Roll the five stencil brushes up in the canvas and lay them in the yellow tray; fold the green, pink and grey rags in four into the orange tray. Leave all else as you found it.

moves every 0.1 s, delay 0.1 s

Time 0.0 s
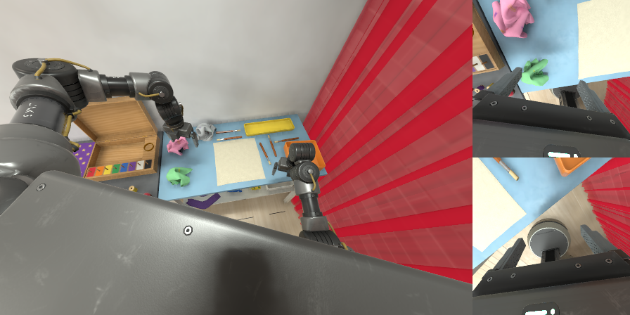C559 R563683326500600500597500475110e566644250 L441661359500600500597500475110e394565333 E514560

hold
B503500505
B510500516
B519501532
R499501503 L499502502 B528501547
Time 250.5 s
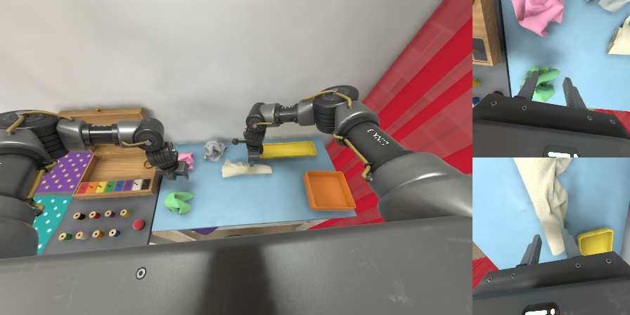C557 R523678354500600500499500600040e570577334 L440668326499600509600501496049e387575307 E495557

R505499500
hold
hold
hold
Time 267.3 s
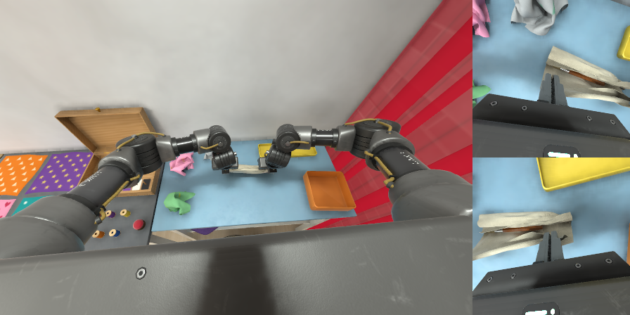C557 R540679346498595531600500508002e601593322 L490677345497594534600501508004e433600313 E495557

hold
hold
hold
hold
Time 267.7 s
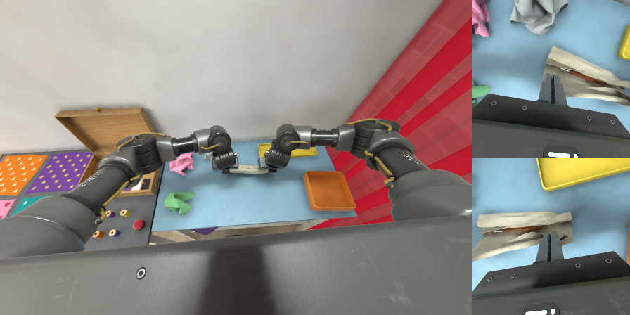C557 R540679346498595531600500508002e601593321 L490677344496594534600501508004e434601313 E495557

hold
hold
hold
hold
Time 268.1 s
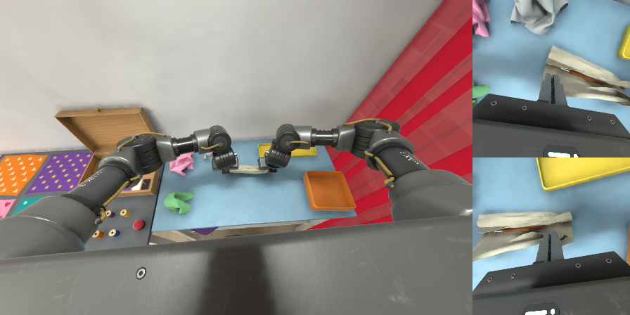C557 R540679346498595530600500508002e601593321 L490677344496594534600501508004e433601313 E495557

hold
hold
hold
hold
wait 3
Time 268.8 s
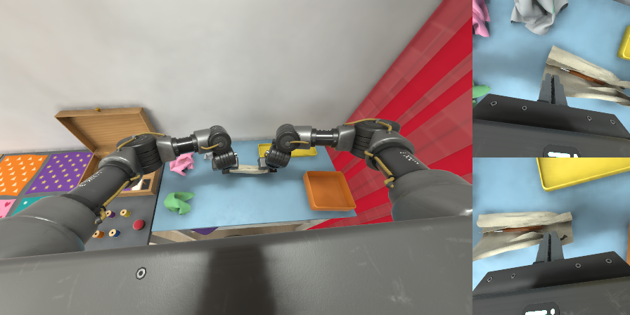C557 R540679346498595531600500508002e601593321 L490677344496594534600501508004e433601313 E495557

hold
hold
hold
hold
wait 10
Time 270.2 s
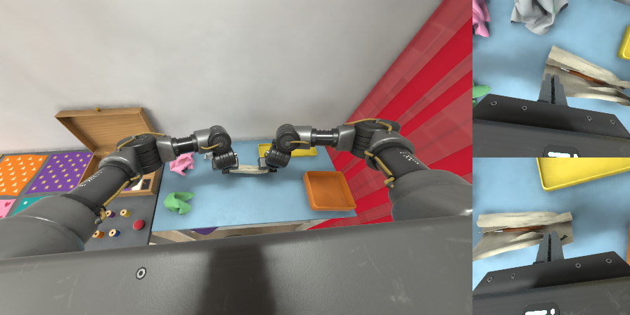C557 R540679346498595530600500508002e601593321 L490677344496594534600501508004e433601313 E495557

hold
hold
hold
hold
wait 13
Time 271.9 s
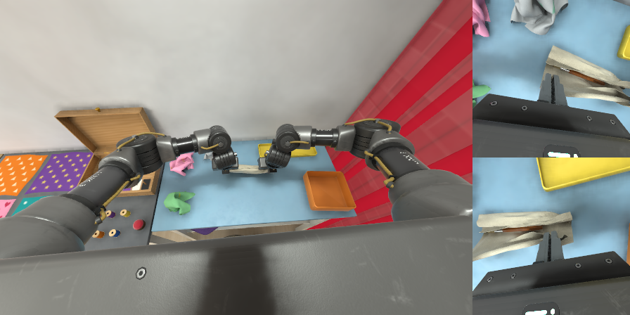C557 R540679346498595530600500508002e601593321 L490677344496594534600501508004e433601313 E495557

hold
hold
hold
hold
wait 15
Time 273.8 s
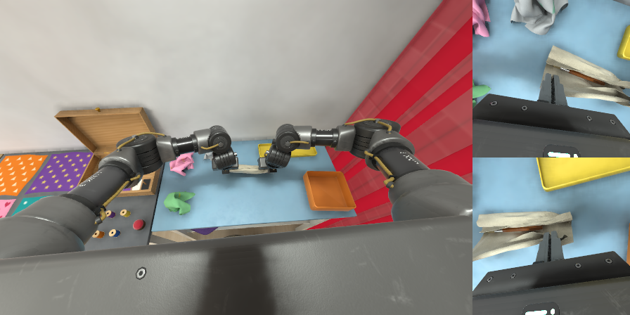C557 R540679346498595530600500508002e601593321 L490677344496594534600501508004e433601313 E495557

hold
hold
hold
hold
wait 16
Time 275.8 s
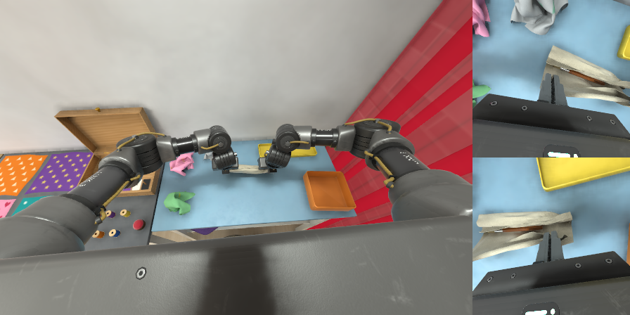C557 R540679346498595530600500508002e601593321 L490677344496594534600501508004e433601313 E495557

hold
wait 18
R500500499
R500501498 L500500498
R500502495 L500502494
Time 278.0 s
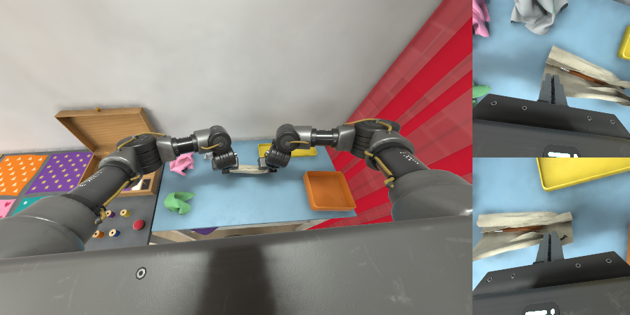C557 R540679346498595531600500508002e601593321 L490677344496594534600501508004e433601313 E495557

R501503492501500500500 L500503490e500499501
R501504488 L501505486e501496502
R501505485501500500500 L502505484e502499501
R501506484 L502507482
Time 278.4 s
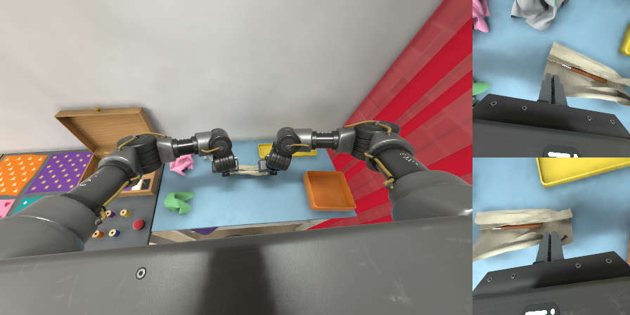C557 R541680342498595531600500508002e601595320 L490678341497594534600501508004e434600313 E495557

R502507484 L501508482e500515492
R501507485501500500500 L501508483e499520488
R501509486 L500510485e499519487
R501510486 L501512486e500516489
